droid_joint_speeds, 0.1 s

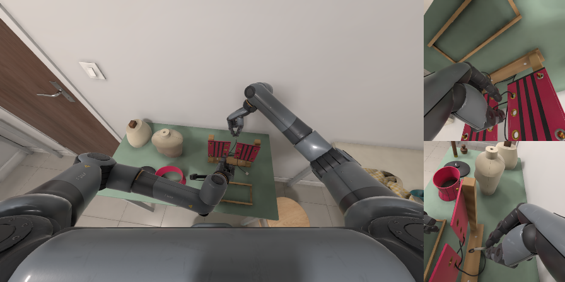R joints 40 33 -35 83 75 -87 -18, 550 -115 1014, -45 -7 -89, 40 87 -27, 0, tips 16 37 124, 24 51 125, 6 45 65, -14 43 57. L joints 44 33 -101 114 -14 -68 -60, 421 -63 983, 97 -22 -15, 21 30 93, 5, tips 17 -31 124, 25 -61 125, 6 -44 75, -13 -40 67. Torso joints 831. Head 0 56. Camera 121 0 1575, 56 0 -83, 0 -100 0

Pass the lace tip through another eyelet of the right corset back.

[-0.01, -0.14, -0.07, -0.28, 0.03, 0.05, -0.12, 1.00, 0.000, 0.000, 0.000, 0.000, 0.000, 0.000, 0.000, 0.000, 0.000, 0.000, 0.000, 0.000, 0.00, 0.00, 0.00, 0.01, -0.01, -0.01, 0.00, 0.95, 0.000, 0.000, 0.000, 0.000, 0.000, 0.000, 0.000, 0.000, 0.000, 0.000, 0.000, 0.000, 0.000, 0.00, 0.00]
